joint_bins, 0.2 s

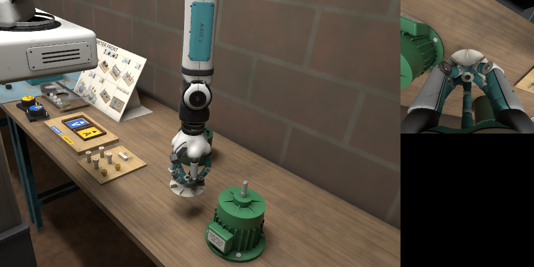R joints 37 56 122 0 1 -96, 350 -221 907, 0 0 -100, 52 85 0, 19, tips 0 -18 146, 18 -6 145, 10 15 146, -10 14 145, -16 -5 145. Torso joints 932. Base. Camera -165 -714 1437, 65 59 -48, 70 -71 9

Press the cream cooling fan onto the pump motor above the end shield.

136 107 130 131 147 116 7 128 129 127 126 129 126 126 126 125 129 126 125 131 129 126 128 128 128 128
